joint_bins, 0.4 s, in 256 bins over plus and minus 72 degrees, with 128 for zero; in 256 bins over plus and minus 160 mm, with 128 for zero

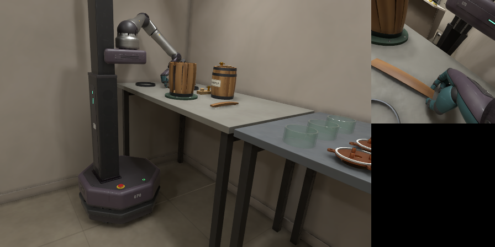R joints -48 74 -46 94 41 74 159, 394 50 817, 2 -17 -99, -99 -13 0, 13, tips 15 26 124, 15 65 125, 6 44 74, -10 40 66, -21 39 60. Torso joints 747. Base. Camera -561 -1413 1073, 59 76 -29, 80 -60 6

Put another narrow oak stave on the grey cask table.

128 128 128 128 128 128 128 23 129 130 127 129 124 127 128 128 127 128 128 127 128 128 127 128 128 128 128
